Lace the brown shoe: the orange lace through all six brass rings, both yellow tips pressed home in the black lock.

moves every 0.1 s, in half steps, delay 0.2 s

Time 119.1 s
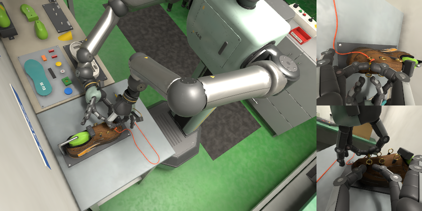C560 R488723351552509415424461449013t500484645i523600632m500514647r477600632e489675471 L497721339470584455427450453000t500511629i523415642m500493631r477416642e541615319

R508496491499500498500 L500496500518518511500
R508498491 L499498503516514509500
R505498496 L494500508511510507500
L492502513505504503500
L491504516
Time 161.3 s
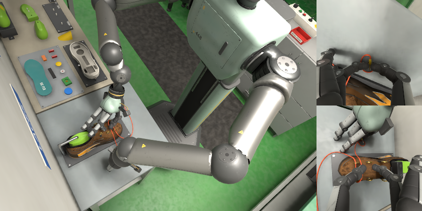C560 R491715336487583446427455449012t500484645i523600632m500514647r477600632e475654446 L503741311493598521443513419002t500512629i523415641m500492631r477414642e571630283

Lt500504500i500488492r500487491
Li500489492r500489492
Li500492494r500494495
Li500494495
hold
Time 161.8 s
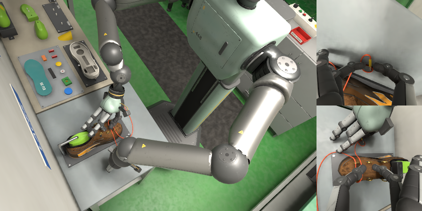C560 R491715336487583446427455449012t500484645i523600631m500514647r477600632e475654446 L503741311493598521443513419016t500518629i523402633m500484631r477403634e571630283

Lr500497497
hold
Lr500498498
L503494501r500496496
L503488501498500501500r500496496
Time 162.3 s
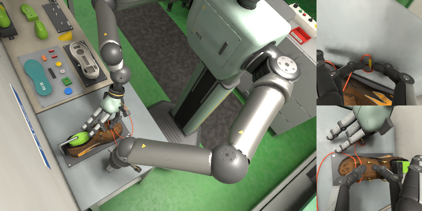C560 R491715336487583446427455449012t500484645i523600631m500514647r477600632e475654446 L503741311493598521443513419017t500519629i523398629m500484631r477401632e571630283

L506484498496500501500r500497497
L511484496493500504500
L513488494491500505500
L513492494493500504500r500497498
L508494497
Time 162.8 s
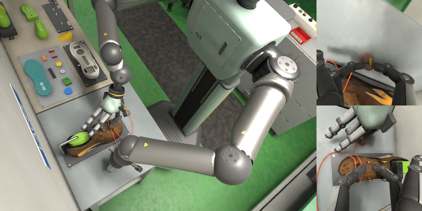C560 R491715336487583446427455449012t500484645i523600632m500514647r477600632e475654446 L504738310491598517443509418017t500519629i523398629m500484631r477401632e573627281

Lr500496496
Lr500498498
hold
hold
L503502501501492502500
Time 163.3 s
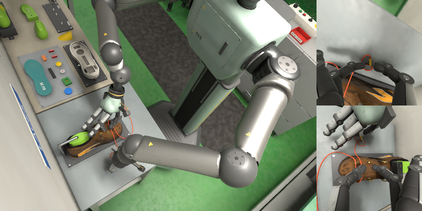C560 R491715336487583446427455449012t500484645i523600632m500514647r477600632e475654446 L505737310489598515443506418017t500519629i523398629m500484631r477398629e574627281

L501506502503486503500
L500510500503482503500
L500512500503482503500
L501512502
L501510502
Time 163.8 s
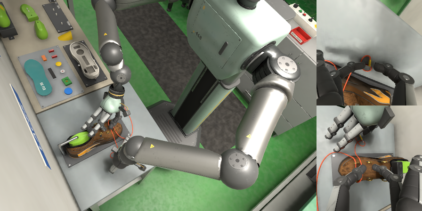C560 R491715336487583446427455449012t500484645i523600632m500514647r477600632e475654446 L505739309486598515451507413017t500519629i523398629m500484631r477397629e577630279

L501508502
L503504501
L503502501
hold
hold
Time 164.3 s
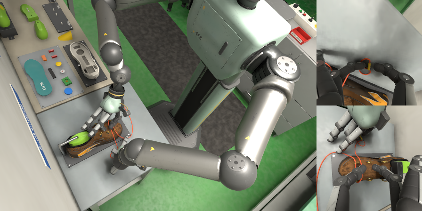C560 R491715336487583446427455449012t500484645i523600632m500514647r477600632e475654446 L505741309485598516454507412017t500518629i523398629m500484631r477397629e577631279

Lt500499500m500502500
Lt500495500m500505500
hold
Lm500505500
Lt500496500m500505500
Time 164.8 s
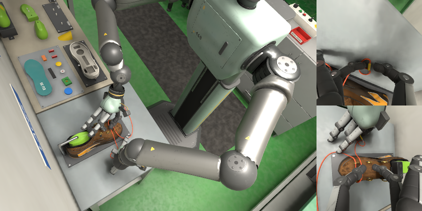C560 R491715336487583446427455449012t500484645i523600632m500514647r477600632e475654446 L505741309485598515454507412011t500516629i523398629m500487631r477397629e577631280

L501500502m500505500
Lt500497500m500505500
Lt500496500m500505500
Lt500496500m500504500
Lt500501500m500502500
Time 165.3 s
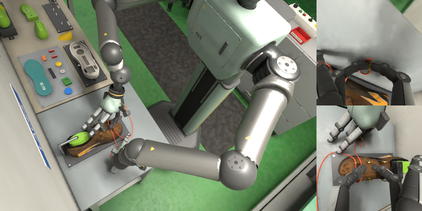C560 R491715336487583446427455449012t500484645i523600632m500514647r477600632e475654446 L505741310485598516454507412001t500511629i523398629m500493630r477397629e577631280

Lt500499498i500501501m500503498r500501501
Lt500497498i500506505m500505497r500506505
hold
Li500506505r500506505
Li500506505r500506505
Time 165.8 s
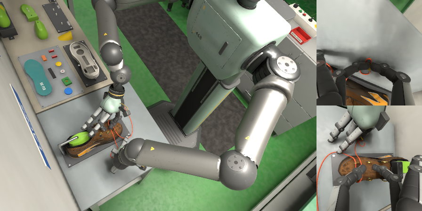C560 R491715336487583446427455449012t500484645i523600632m500514647r477600632e475654446 L505741310485598516454507412000t500511629i523401632m500493630r477401632e577631280

Li500506505r500506505
Li500507505r500507505
Li500505503r500503502
Li500503502
Li500505503r500501500
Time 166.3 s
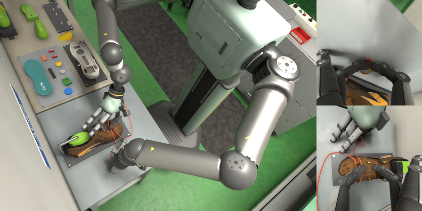C560 R491715336487583446427455449012t500484645i523600632m500514647r477600632e475654446 L505741310485598516454508412000t500511629i523405636m500493630r477410639e576631280

Li500507504r500502501
Lr500503502
Li500507504r500504502
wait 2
Lr500502501
hold
R502498499
hold
R502498499
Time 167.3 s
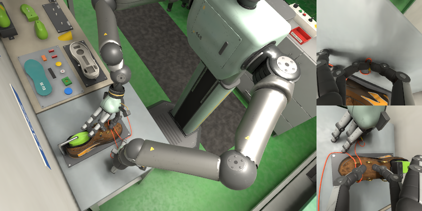C560 R491715336487583446427455449012t500484645i523600632m500514647r477600632e476654446 L505741310486598516454508412000t500511629i523407636m500493630r477415642e576631280

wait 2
L502498499
L502494499
L500486500
L501478502499502504500
L500468506499508511500i500504503
